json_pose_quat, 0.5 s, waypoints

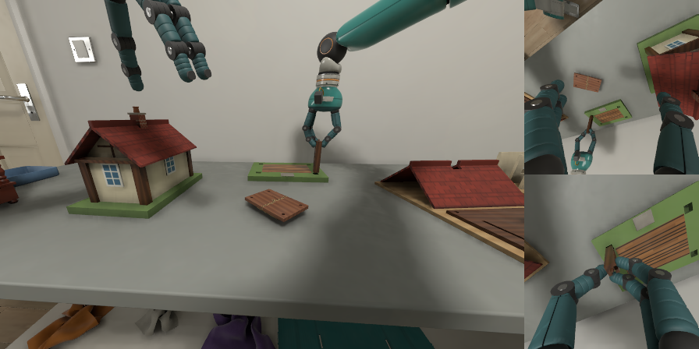R 404 -564 114, 4 1 -100, 96 28 4, 5, tips 0 -13 145, 12 13 147, -12 4 145. L 441 -160 238, 4 -25 -97, 99 17 0, 126, tips 0 75 145, 12 -74 147, -12 -74 147. Base. Head -46 18. Camera 159 -67 183, 66 -68 -31, -72 -70 0
{"right": {"position": [0.404, -0.564, 0.114], "rotation": [0.012, 0.602, 0.799, 0.014], "gripper": 0.005, "thumb": [0.000, -0.013, 0.145], "index": [0.012, 0.013, 0.147], "middle": [-0.012, 0.004, 0.145]}, "left": {"position": [0.441, -0.160, 0.238], "rotation": [0.099, 0.640, 0.757, -0.081], "gripper": 0.126, "thumb": [0.000, 0.075, 0.145], "index": [0.012, -0.074, 0.147], "middle": [-0.012, -0.074, 0.147]}, "base": [0.000, 0.000, 0.000], "head": [-0.800, 0.314]}

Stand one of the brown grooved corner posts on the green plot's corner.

{"right": {"position": [0.405, -0.566, 0.107], "rotation": [0.006, 0.602, 0.799, 0.022], "gripper": 0.000, "thumb": [0.000, -0.008, 0.144], "index": [0.012, 0.007, 0.144], "middle": [-0.012, 0.005, 0.145]}, "left": {"position": [0.441, -0.160, 0.239]}}
